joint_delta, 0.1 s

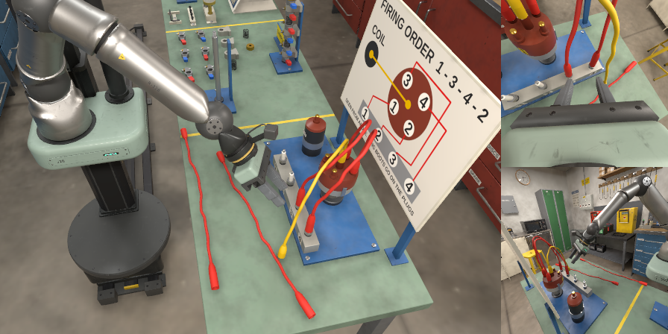R joints -28 35 28 99 -50 10 20, 471 521 131, 37 56 -74, 91 -37 17, 44. Torso joints 472. Base. Camera 978 342 832, -64 14 -76, 21 98 1

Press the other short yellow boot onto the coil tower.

R633581644449552584291500 B500500500
